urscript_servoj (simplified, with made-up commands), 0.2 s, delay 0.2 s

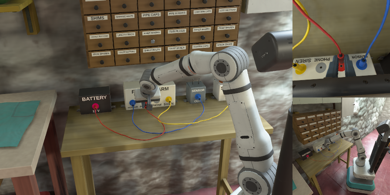R joints -6 16 102 -35 38 62, 660 -13 49, 50 -30 -82, 52 85 1, 13. Torso joints 190. Base. Camera -293 785 694, 69 -58 -44, -66 -75 -3
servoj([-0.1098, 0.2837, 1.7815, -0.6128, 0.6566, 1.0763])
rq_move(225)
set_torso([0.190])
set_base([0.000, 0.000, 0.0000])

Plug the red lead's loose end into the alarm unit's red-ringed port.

servoj([-0.1016, 0.2972, 1.7639, -0.6126, 0.6636, 1.0793])
rq_move(254)
set_base([0.000, 0.000, 0.0001])
